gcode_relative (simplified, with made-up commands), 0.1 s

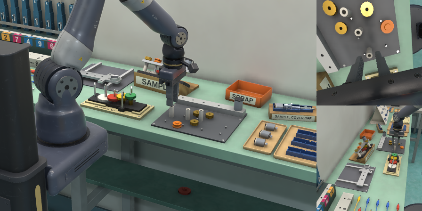R 397 -203 61, 0 0 -100, -100 0 0, 29. Base. Camera -1055 -851 782, 82 39 -42, 44 -90 1

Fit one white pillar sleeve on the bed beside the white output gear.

G91 G1 X0.1 Y0.4 Z-3.7
